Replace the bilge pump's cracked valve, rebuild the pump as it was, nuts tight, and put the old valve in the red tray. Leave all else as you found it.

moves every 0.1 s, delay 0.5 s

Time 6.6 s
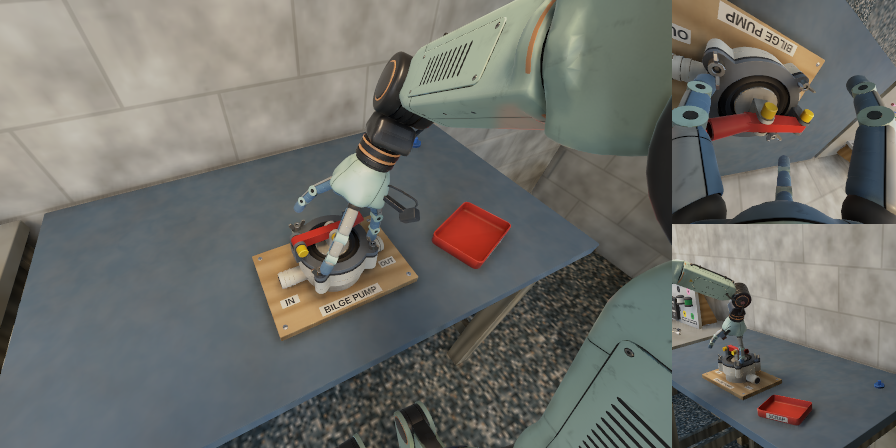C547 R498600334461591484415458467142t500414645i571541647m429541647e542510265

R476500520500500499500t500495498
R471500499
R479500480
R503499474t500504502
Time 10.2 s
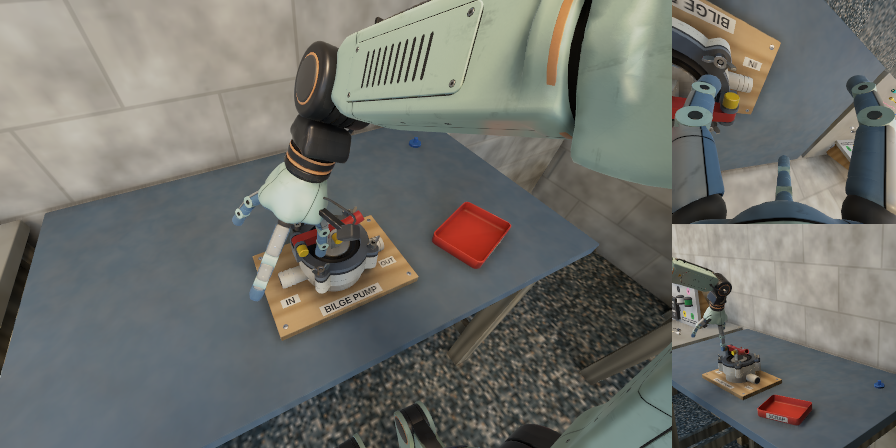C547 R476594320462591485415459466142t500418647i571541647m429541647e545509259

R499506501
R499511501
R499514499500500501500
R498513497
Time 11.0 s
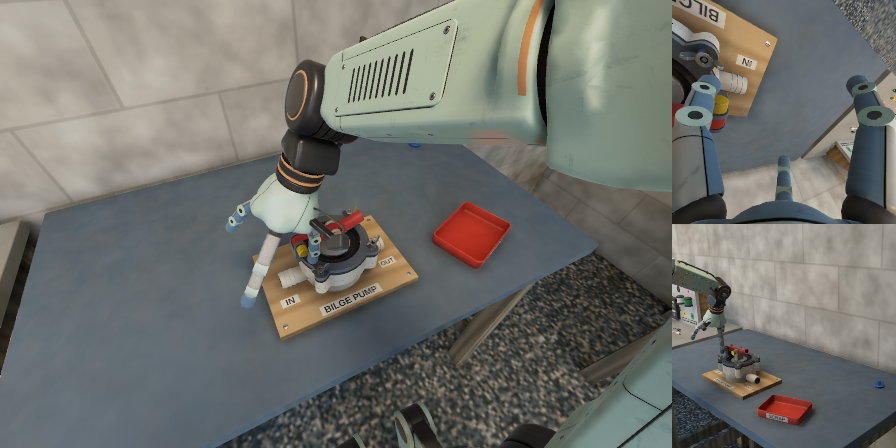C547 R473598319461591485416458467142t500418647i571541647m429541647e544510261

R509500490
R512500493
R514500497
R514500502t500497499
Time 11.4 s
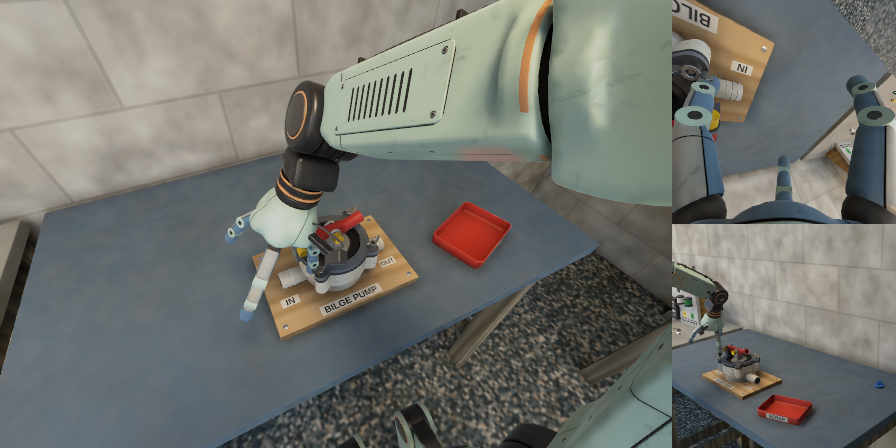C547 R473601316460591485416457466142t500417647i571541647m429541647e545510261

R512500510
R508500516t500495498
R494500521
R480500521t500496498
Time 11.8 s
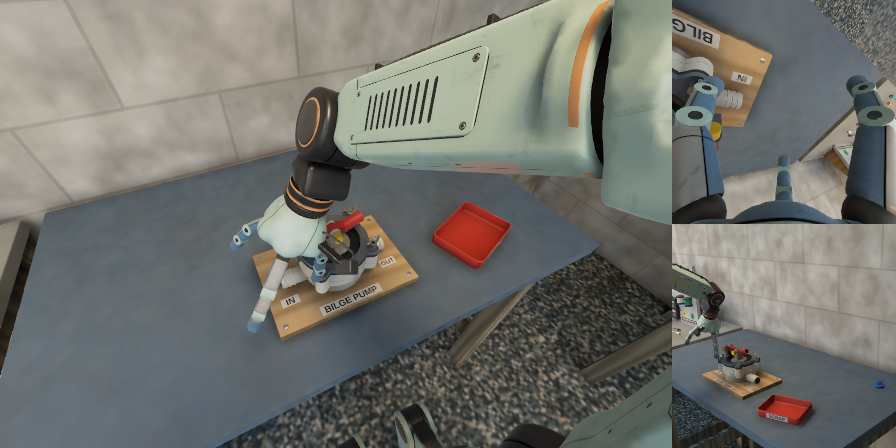C547 R477600313460590485416457466142t500421648i571541647m429541647e547509257

R474500505
R478500484t500503501
R500499474t500505502
R522499477t500507503
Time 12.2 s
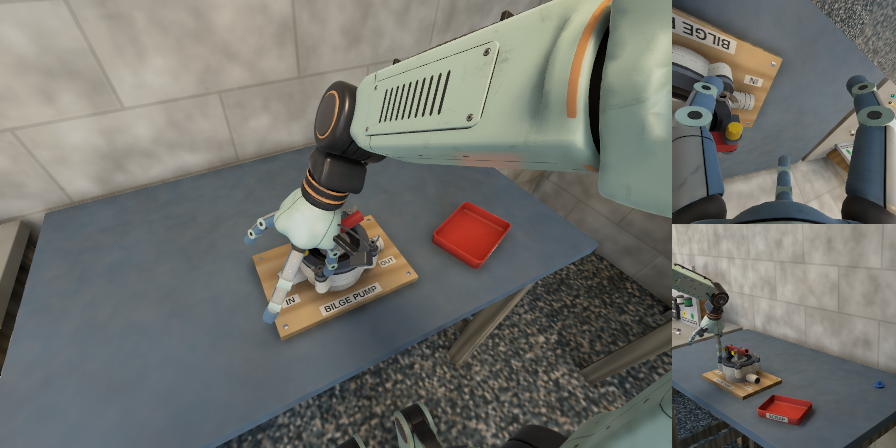C547 R481600317460590484416457467142t500418647i571541647m429541647e547509257

R530500496499501500500t500504502
R523500517
R499500526t500497499
R477500521t500496499
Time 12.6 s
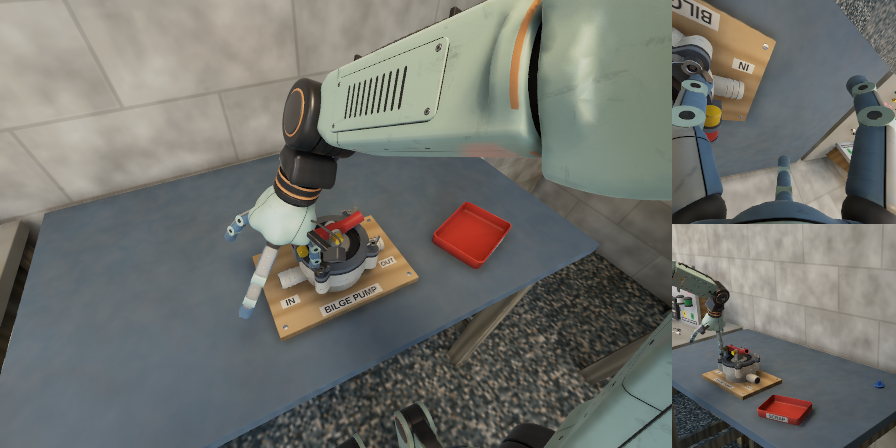C547 R472600317461591485416458467142t500412644i571541647m429541647e544510261

R470500502t500498499
R477500483
R501499474t500504502
R523499478t500505503
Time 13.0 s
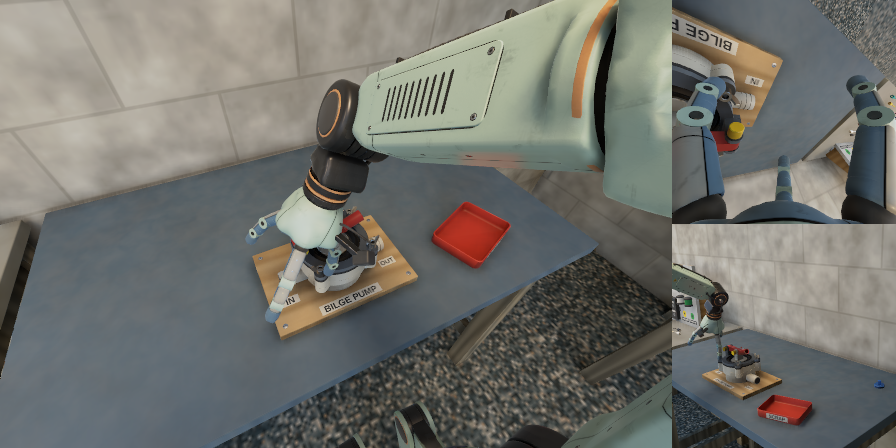C547 R482600317460590484416457467142t500422648i571541647m429541647e547509257

R530500498t500503502
R522500518t500499499
R498501526t500496498
R476500521t500495498
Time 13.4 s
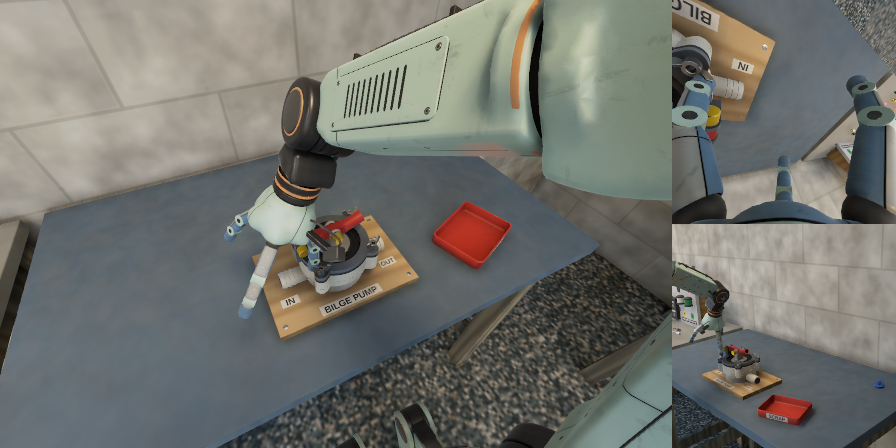C547 R472600316461591485416458467142t500415645i571541647m429541647e544510261

R471500501t500498499
R478500481
R501499474t500504501
R523499478t500506502
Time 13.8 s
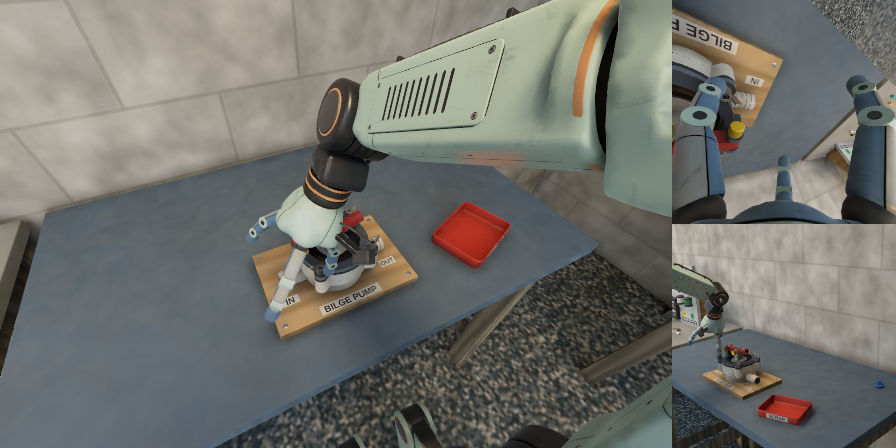C547 R482600316460590484416457467142t500423649i571541647m429541647e547509257

R530500498t500503501
R522500518
R498501526t500496499
R476500521
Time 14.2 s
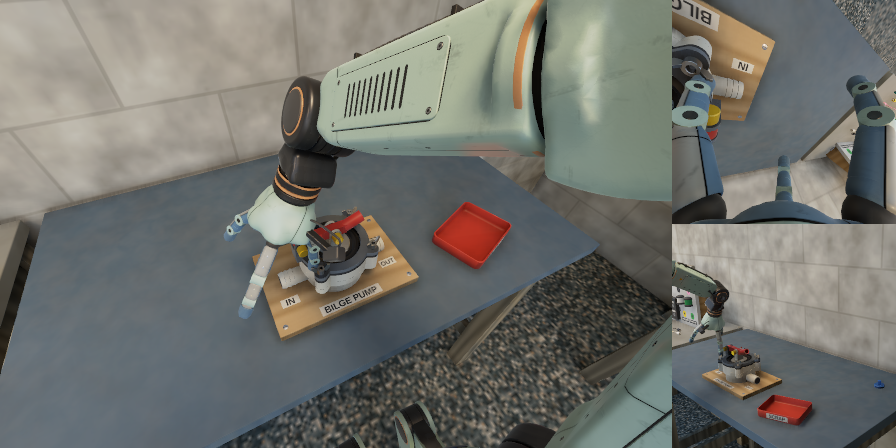C547 R472600316461591485416458466142t500414645i571541647m429541647e544510261

R470500501t500498500
R478500481t500502501
R502499473
R522499479t500506502
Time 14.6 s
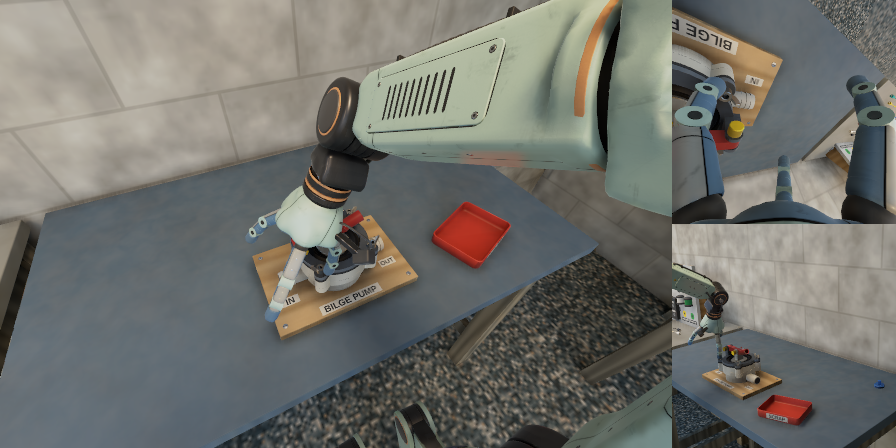C547 R481600316460590484416457467142t500422648i571541647m429541647e547509257

R525499500t500502501
R518499518
R509499516
R503495503
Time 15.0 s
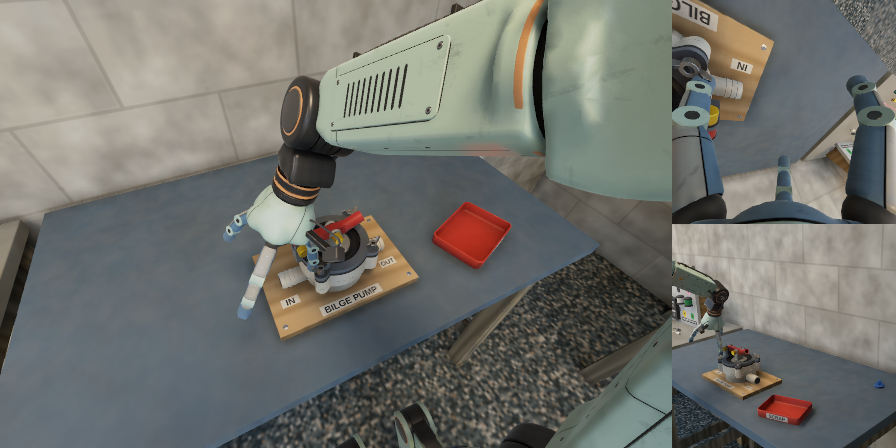C547 R472600315461591484416458467142t500415646i571541647m429541647e544510261

R501490495
R500488494
R500493497
R500498499
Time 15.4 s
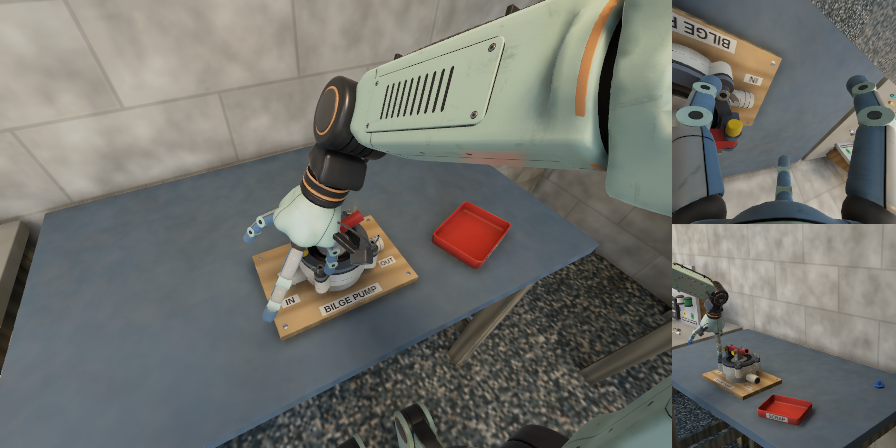C547 R481599317460590484416457467142t500418647i571541647m429541647e547509256

hold
hold
R497493504
R493486510
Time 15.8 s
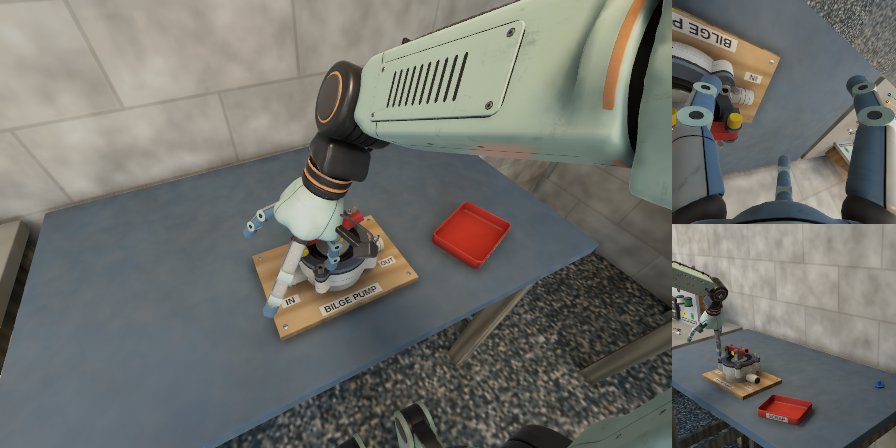C547 R482596316460591485416458467142t500418647i571541647m429541647e548509255

R485487522
R478490533
R473496539
R473501540
R474505539
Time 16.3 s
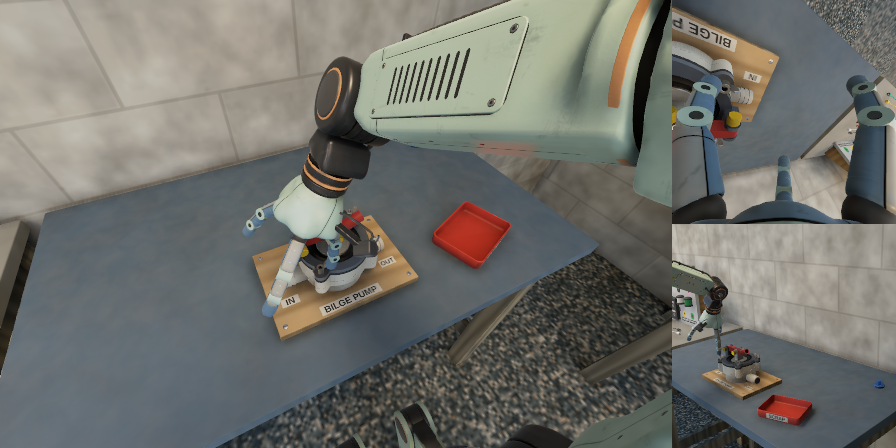C547 R482595316461591484416458467142t500418647i571541647m429541647e548509255

R475508536
R481510527
R489510516
R495506507
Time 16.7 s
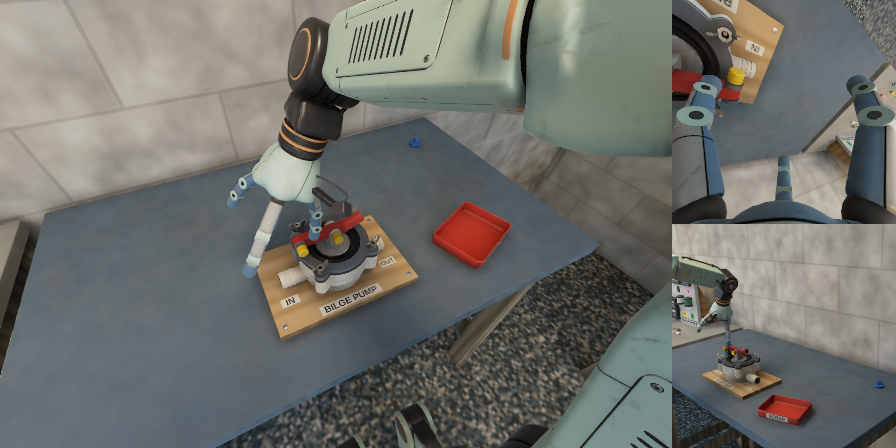C547 R473590329461591484416458467142t500418647i571541647m429541647e541511266

hold
hold
hold
hold
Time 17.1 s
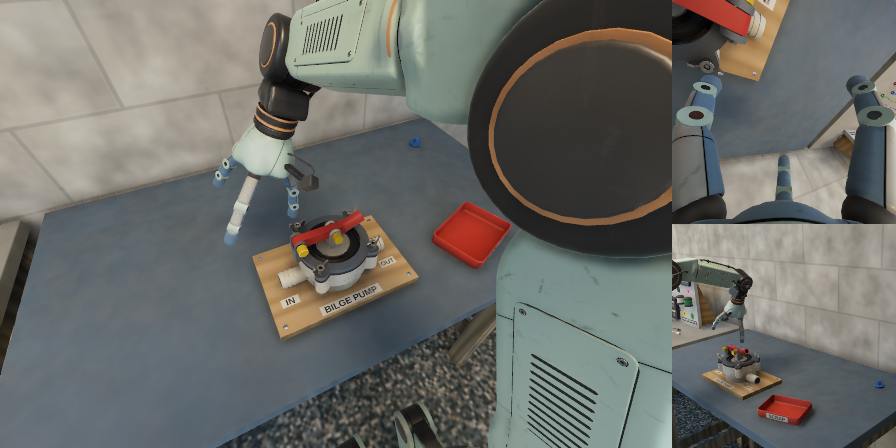C547 R462593344461591484416458467142t500418647i571541647m429541647e532517281

R500505500
R500511500
R500514499
R499513498
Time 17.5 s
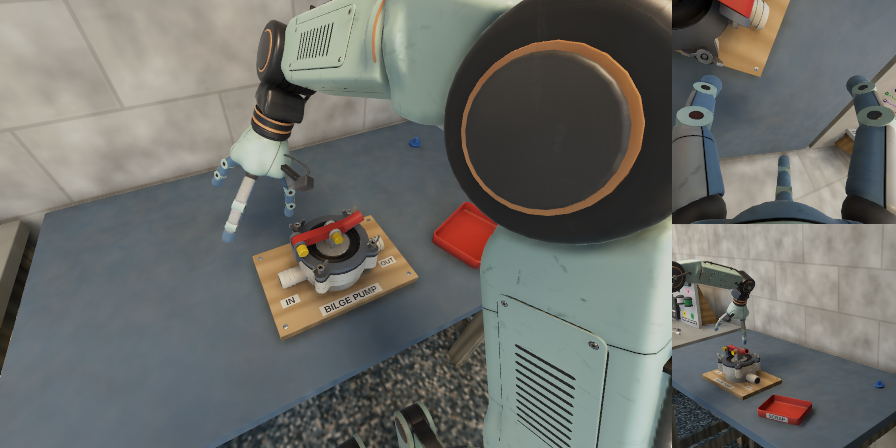C547 R461594346461591484416458467142t500418647i571541647m429541647e531518283

R498509493
R499503489
R502500488
R505499488
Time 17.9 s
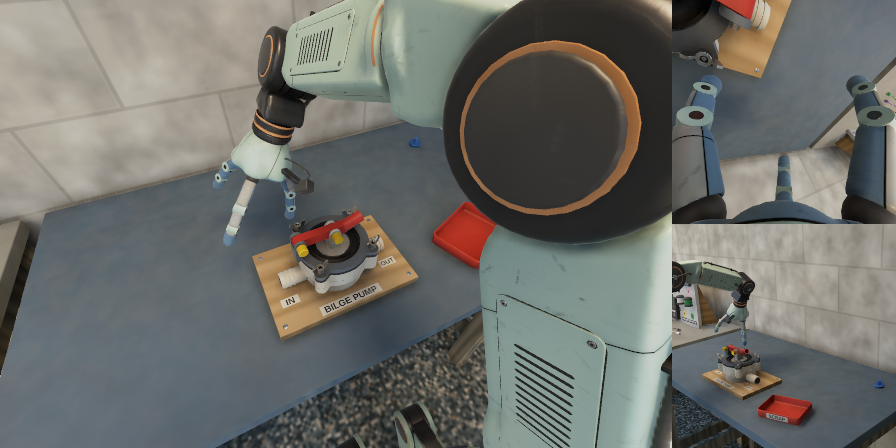C547 R461597346461591484416458467142t500418647i571541647m429541647e530518284

R508500490t500500499
R511500493t500499499
R514500498
R515500503t500496499
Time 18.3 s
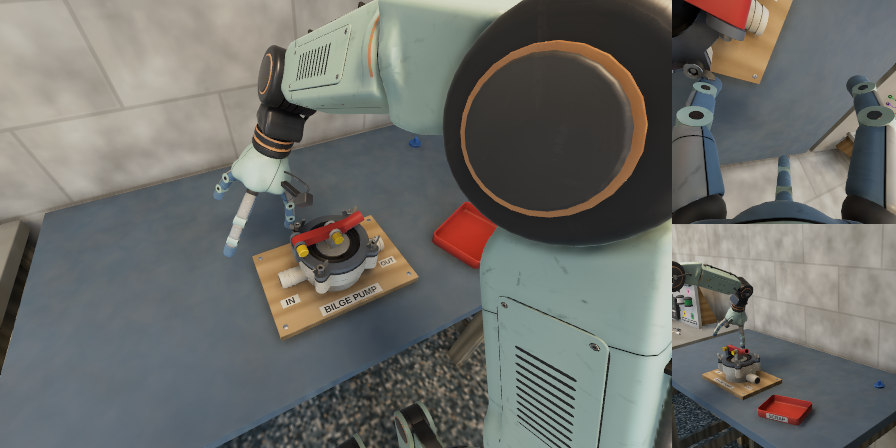C547 R460601343460591484416457467142t500418647i571541647m429541647e531518282

R513500510t500495498
R508500516
R495500521t500494498
R481500520t500496498
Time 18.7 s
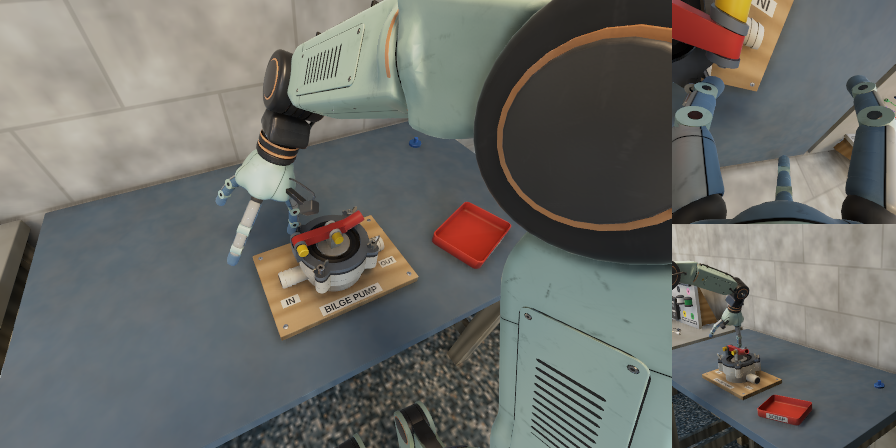C547 R464600339460590485416457466142t500421647i571541647m429541647e533516279

R474500505t500498499
R477500486t500502501
R497499475t500505502
R518499476t500507503
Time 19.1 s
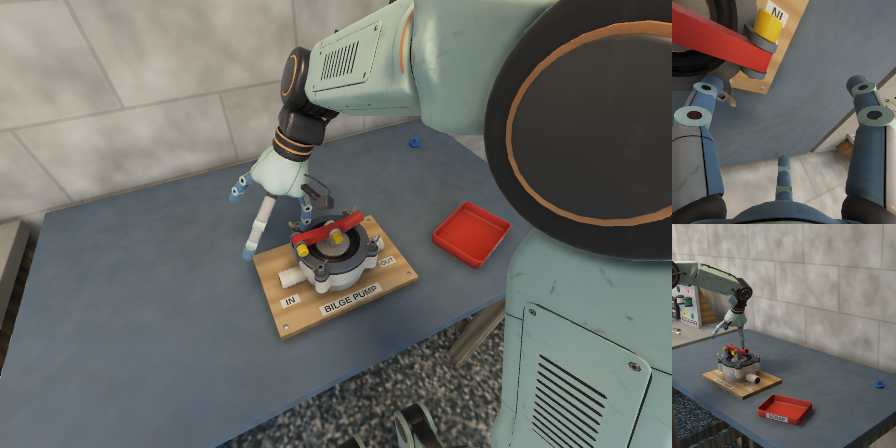C547 R469600343460590484416457467142t500419647i571541647m429541647e534516280

R529500491t500504502
R527500511
R507500524
R485500525t500496498
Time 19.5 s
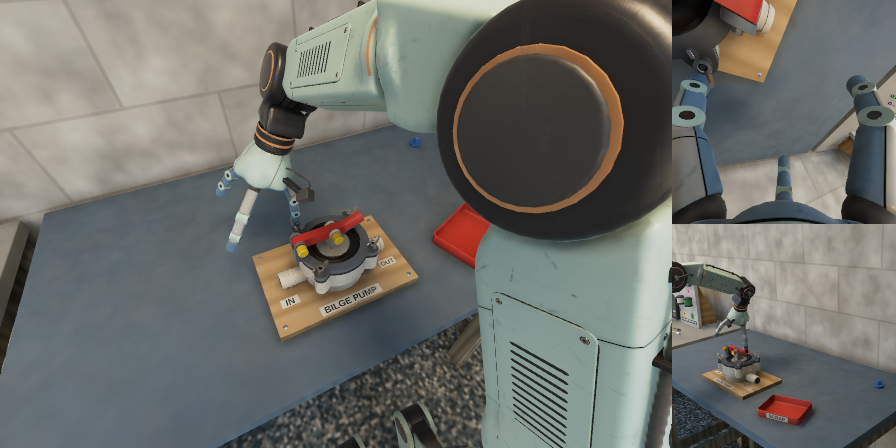C547 R460600344461591485415458467142t500411643i571541647m429541647e530518283

R472500510t500496498
R471500491
R491500477t500503501
R513500474t500505503
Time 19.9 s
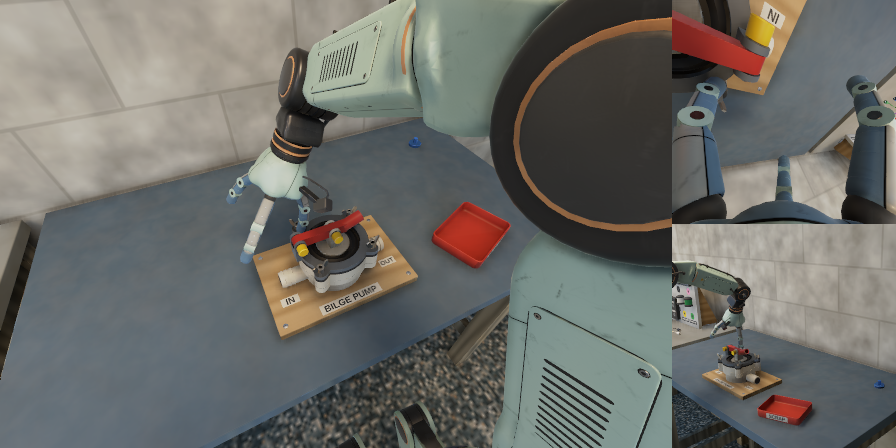C547 R469600342460590485416457466142t500422648i571541647m429541647e534515279

R527499487t500505502
R529500506
R513501522t500498499
R491500527t500495498
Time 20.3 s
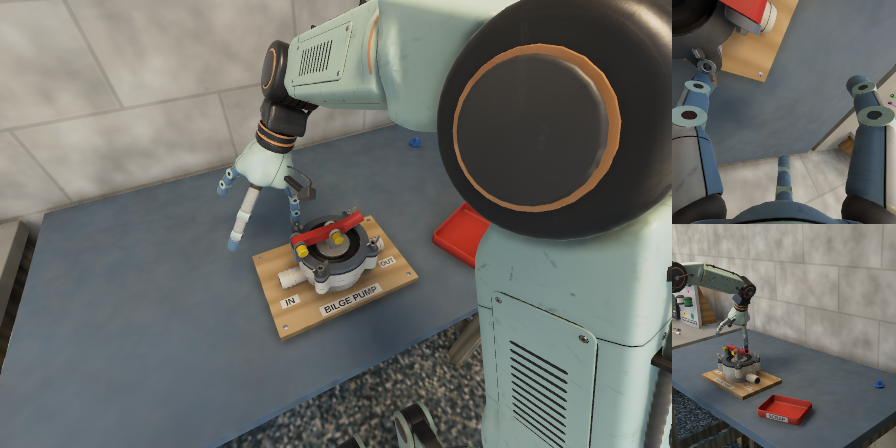C547 R462600346461591484415458467142t500414645i571541647m429541647e530519284

R474500514t500495498
R469500496
R485500480t500502501
R506500473
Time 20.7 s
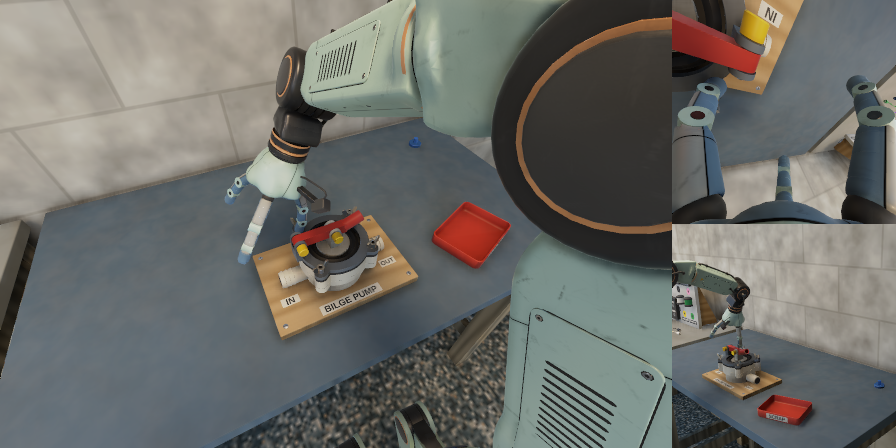C547 R469600341460590485416457466142t500424648i571541647m429541647e534515279

R524499483t500505502
R531499501t500502501
R518500519
R498501528t500496499
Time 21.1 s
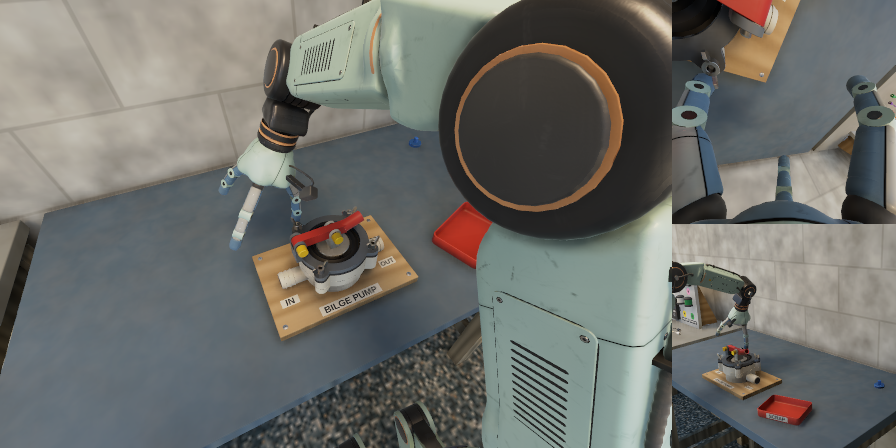C547 R462600346461591484415458467142t500414645i571541647m429541647e530519284

R478501518t500496499
R469500502t500498499
R481499483
R500500472t500504501
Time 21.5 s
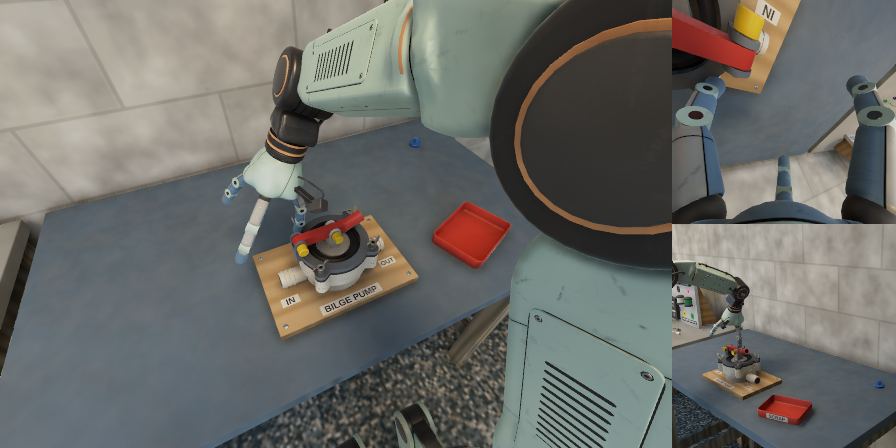C547 R466600339460591485416458466142t500422648i571541647m429541647e535515278

R519500480t500505502
R529499495
R519500514
R503500524
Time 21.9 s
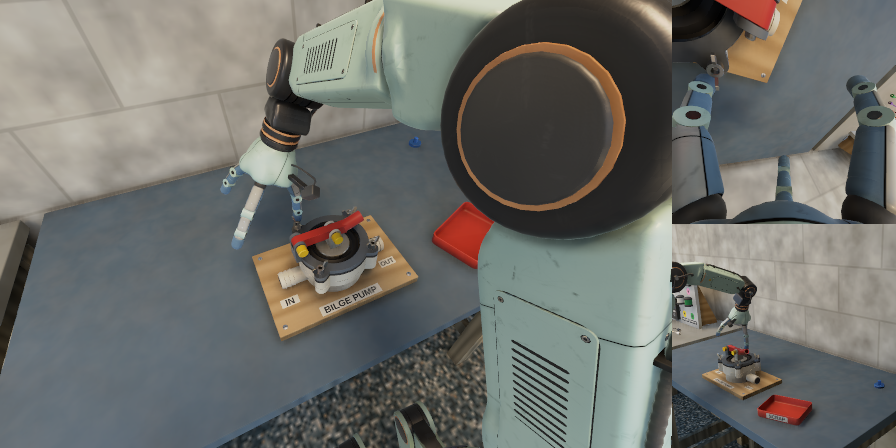C547 R462600346461591484415458467142t500414645i571541647m429541647e530519284

R499498517t500499500
R501495505
R503490496
R503488495
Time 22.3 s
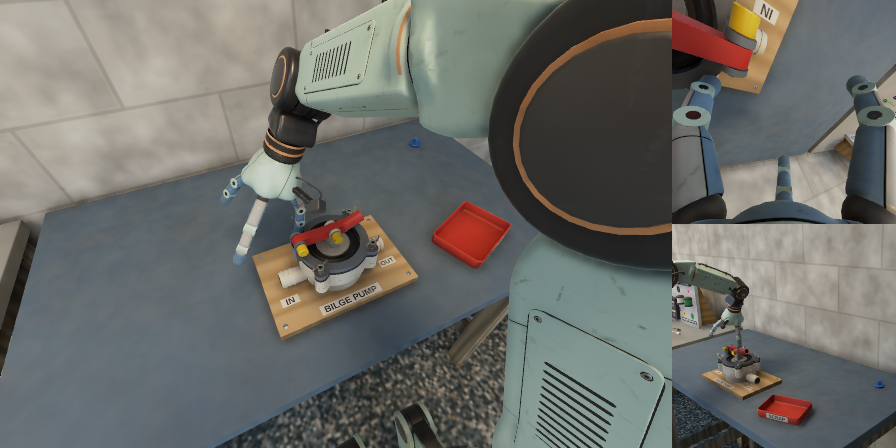C547 R467600339460591485416457467142t500418647i571541647m429541647e534515278

R502492498
hold
R500500500
hold
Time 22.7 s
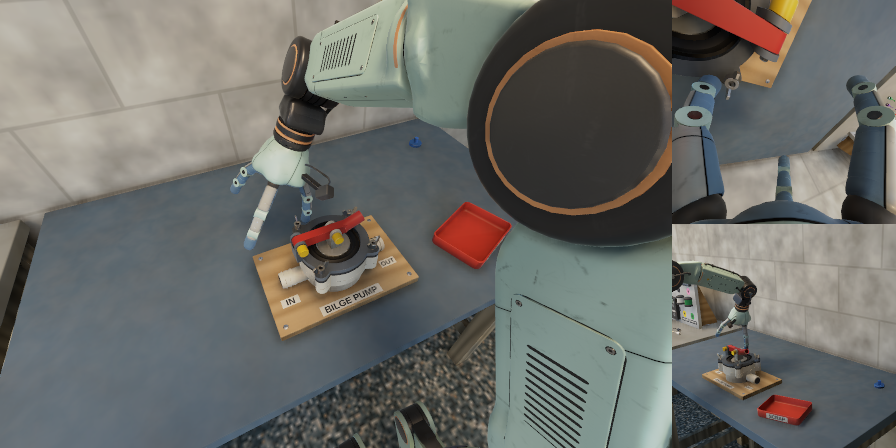C547 R469599346461591484416457467142t500418647i571541647m429541647e533517281

R501500500
R508497505
R517493511
R529494518
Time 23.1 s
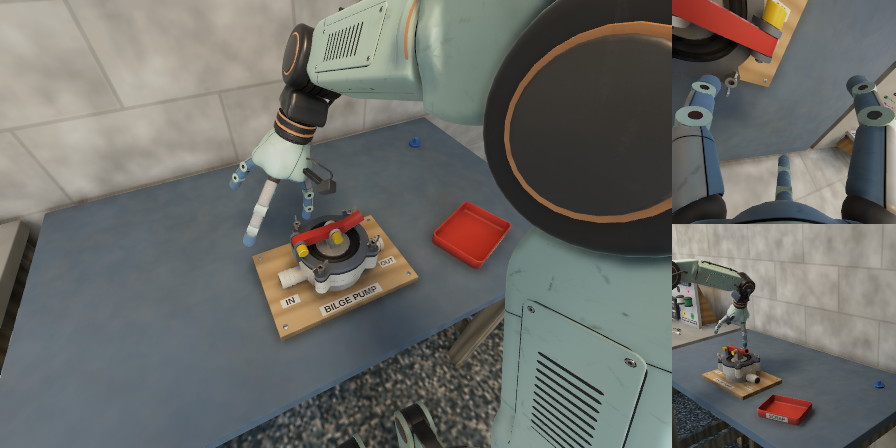C547 R469595345460591485416458467142t500418647i571541647m429541647e534516280

R538498523
R533503520
R521505514
R510504506
hold
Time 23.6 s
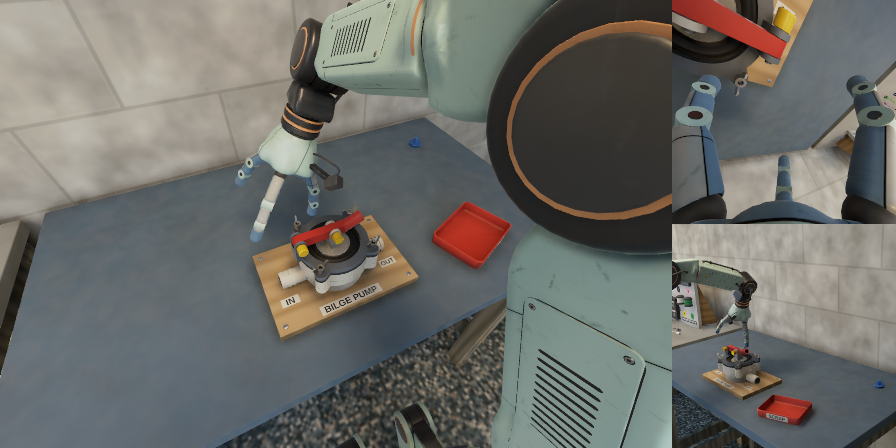C547 R473594347460591485416457467142t500418647i571541647m429541647e535516280

hold
hold
hold
R500505500
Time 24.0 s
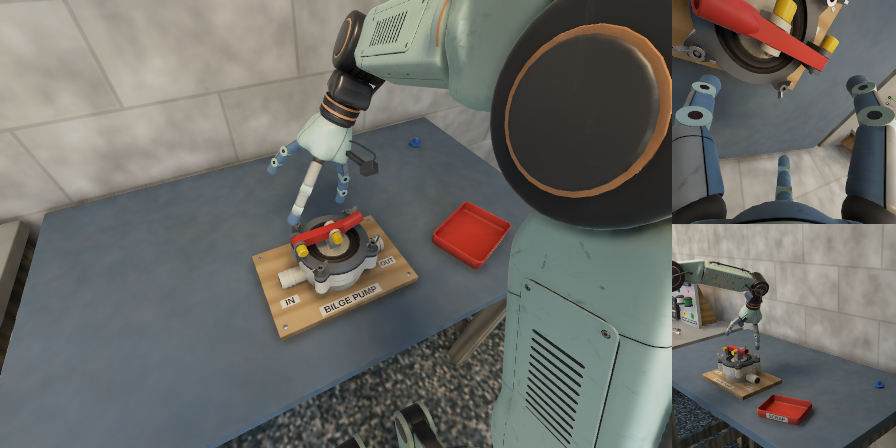C547 R486594355460590484416457467142t500418647i571541647m429541647e537517284

R500511500
R499514499500500499500
R498513497
R498508493
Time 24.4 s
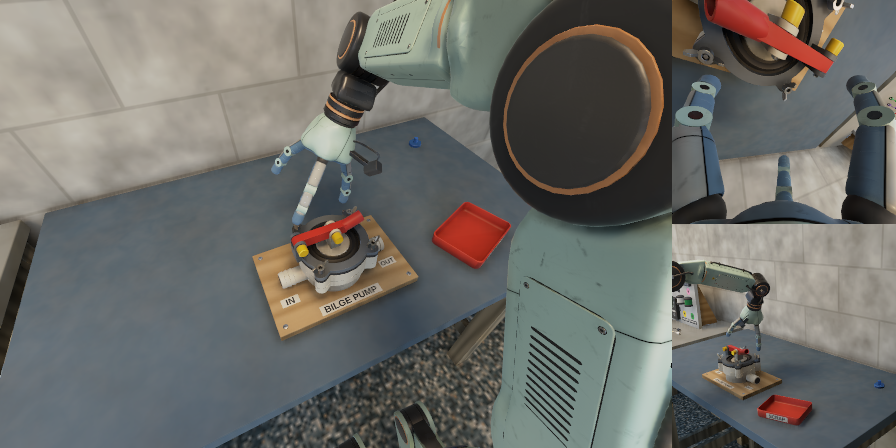C547 R487594355460590484416457467142t500418647i571541647m429541647e537517284

R499503489
R502500488
R505500488t500501500
R509500489
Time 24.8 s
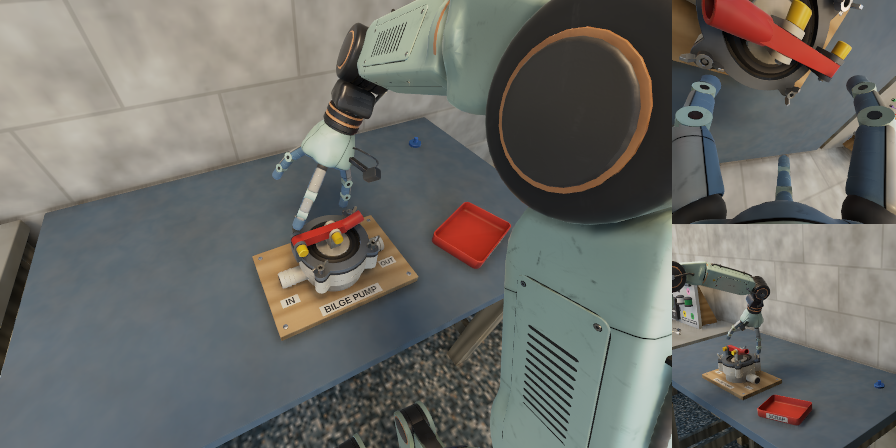C547 R487598355460591484416458467142t500418647i571541647m429541647e536517285

R512500492
R514500498
R515500504t500497499
R512500510t500496498
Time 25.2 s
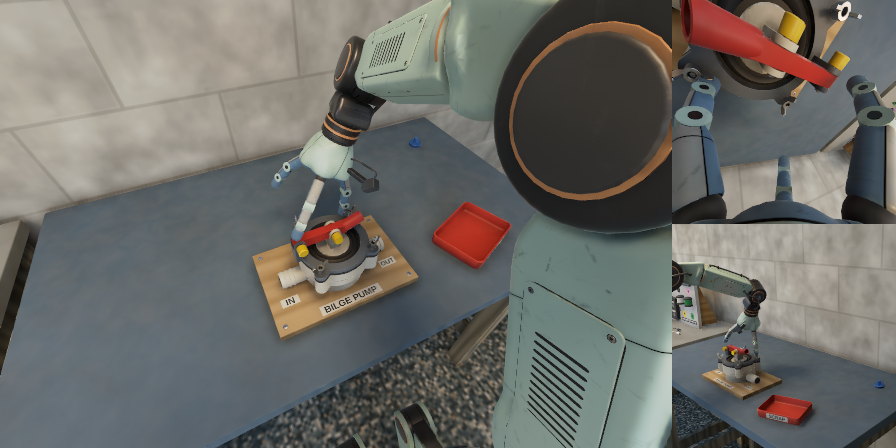C547 R487601351461591485416458466142t500417647i571541647m429541647e537516282

R508500516t500495498
R494500521t500494498
R480500520t500495498
R474500503
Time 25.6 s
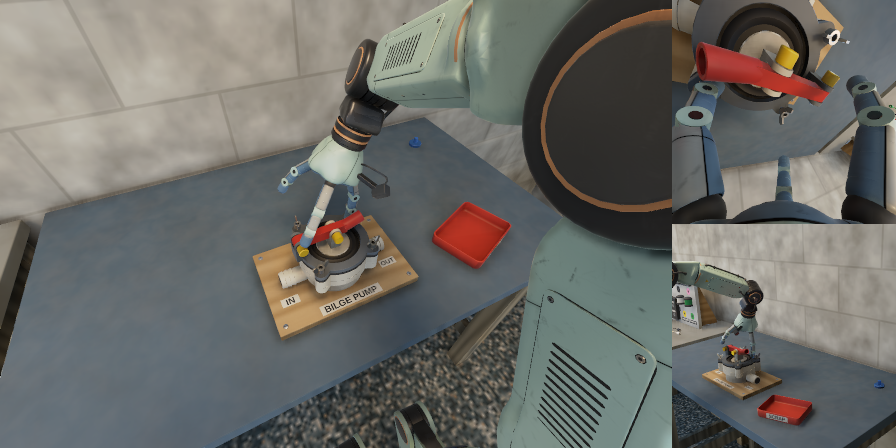C547 R491600348461591485416458466142t500421648i571541647m429541647e539515279

R479499483t500502501
R501499474t500505502
R523500477t500507503
R531500496t500503501
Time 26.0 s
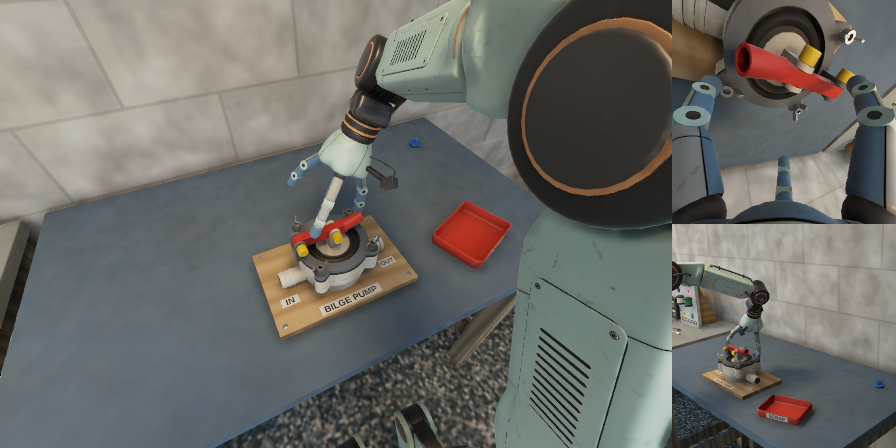C547 R494600353461591484415458467142t500419647i571541647m429541647e538517284

R523499518499502500500
R498501527t500496499
R476500521
R471500500t500497499
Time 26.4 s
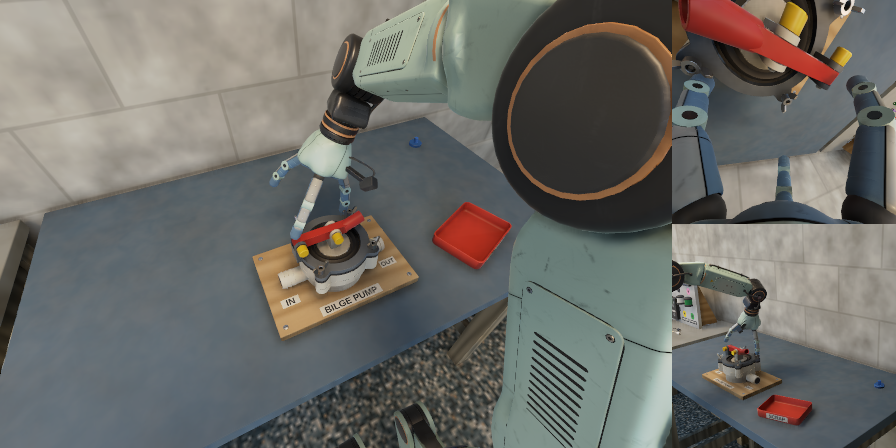C547 R486600352461591485416459466142t500412644i571541647m429541647e537516281

R480500480
R505499474t500504501
R526500479t500505502
R530499501t500502501
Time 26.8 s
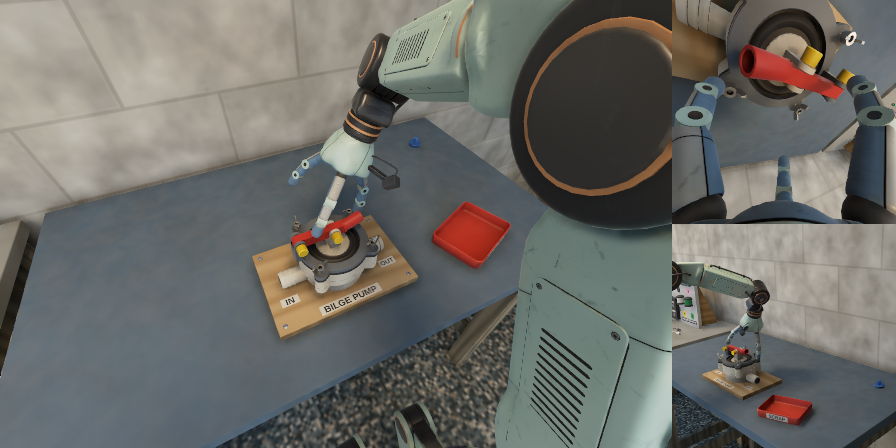C547 R494600355461591484415458467142t500419647i571541647m429541647e538517283

R519500521
R494501526t500496499
R474500518t500495498
R472500497
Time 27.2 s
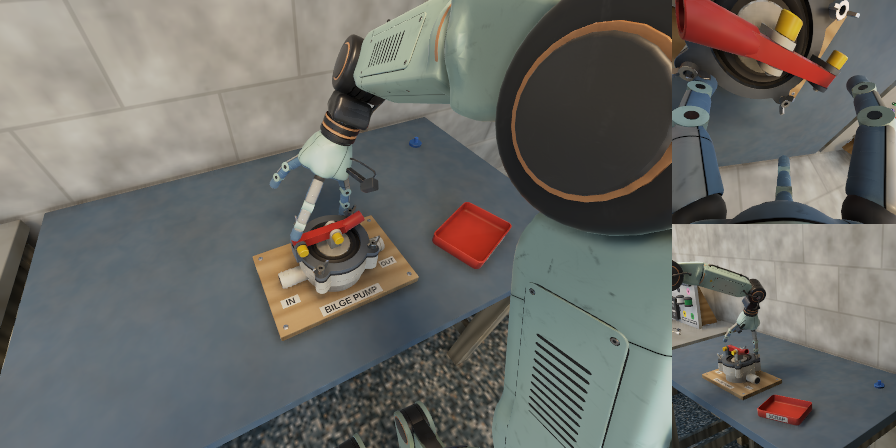C547 R488600350461591485416458466142t500417646i571541647m429541647e538516280

R483500478
R508499474t500505502
R528500481t500506502
R529499503
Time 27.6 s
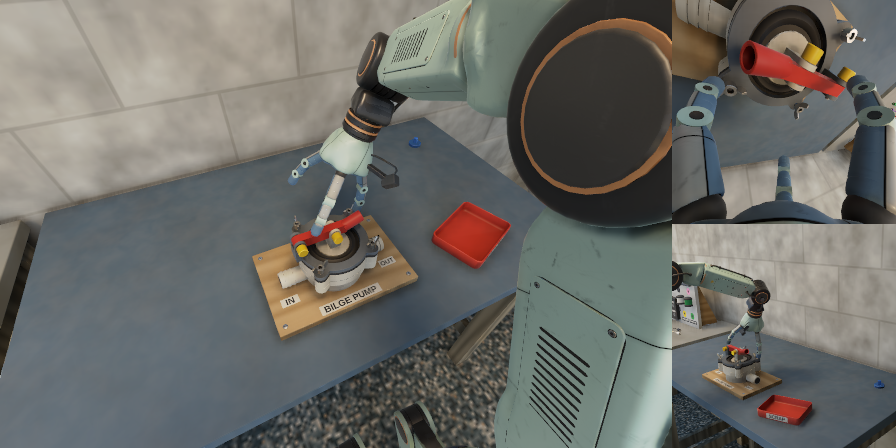C547 R495600354461591484415458467142t500421648i571541647m429541647e538517284

R516500523t500497499
R491501526t500495499
R472500516t500495499
R473500494t500498499
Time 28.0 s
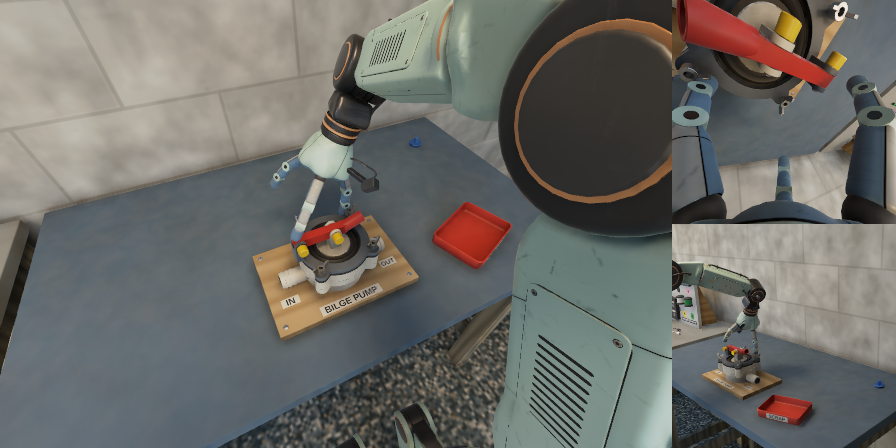C547 R486600351461591485416458466142t500415645i571541647m429541647e538516280

R488500476t500502501
R511499474t500505502
R528500483t500505502
R524499507t500502500
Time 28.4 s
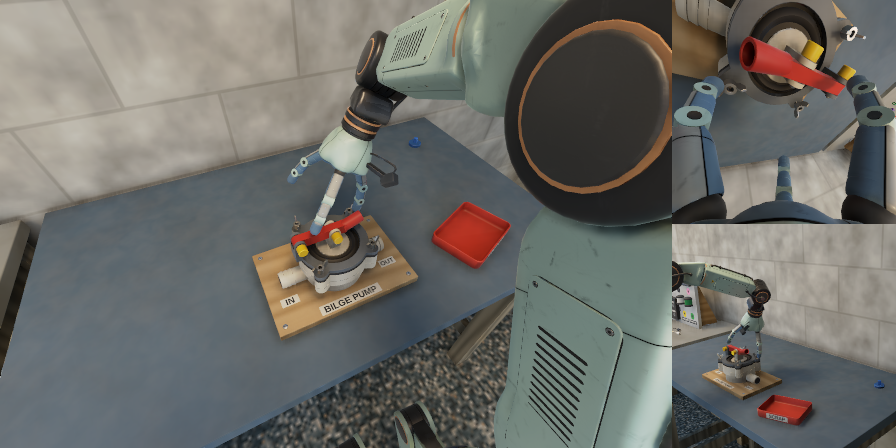C547 R493600355461591484415458467142t500418647i571541647m429541647e537517284

R511500524
R503498519t500499500
R502495504
R502490495
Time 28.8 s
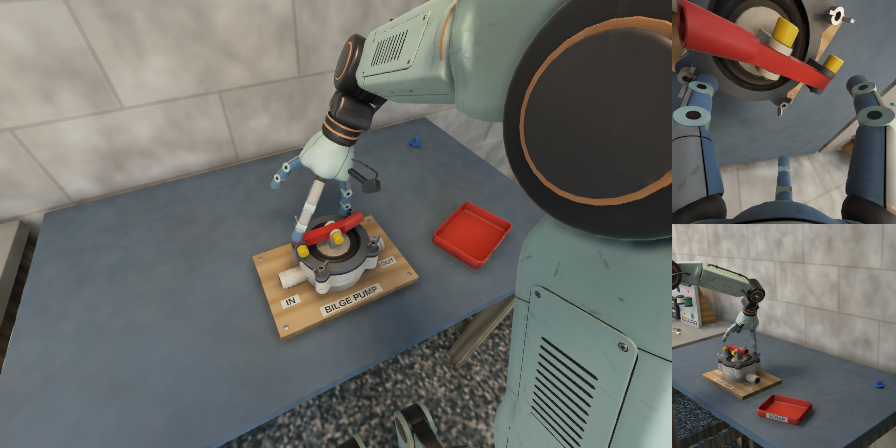C547 R487600350461591485416458466142t500415646i571541647m429541647e538515279

R502488495
R501493497
R500498499
hold
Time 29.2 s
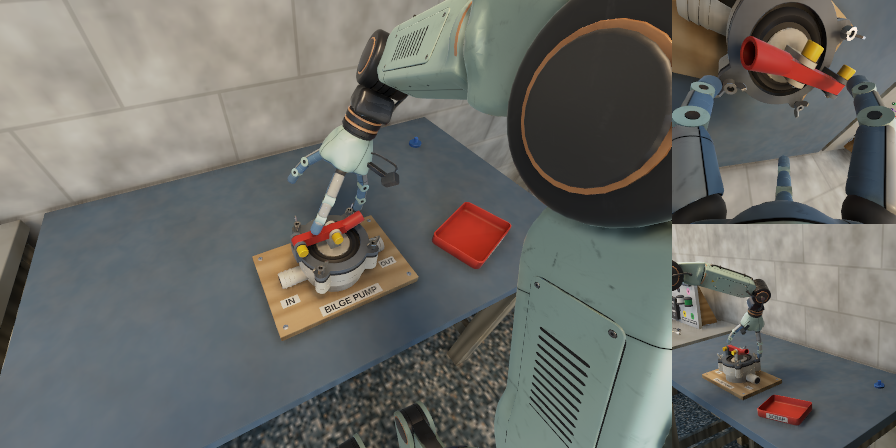C547 R495599354461591484416458467142t500419646i571541647m429541647e538516283

hold
R503499502500505497500t500512500i490494500m510494500
R505498503500510495500
R506499503500511494500t500510499i491495499m509495499
